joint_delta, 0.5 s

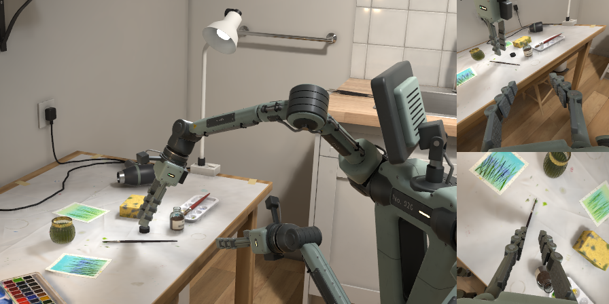R joints 132 -19 125 100 75 52 -63, 607 -417 67, 41 -12 -90, -17 -98 5, 27. L joints 51 15 -59 119 -127 54 8, 444 -223 61, 20 -91 -37, -98 -22 0, 70. Torso joints 169. Camera 1092 1136 752, -40 -87 -30, -91 41 3

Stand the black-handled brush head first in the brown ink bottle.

R495478535546593440504498 L500501501500501500499500
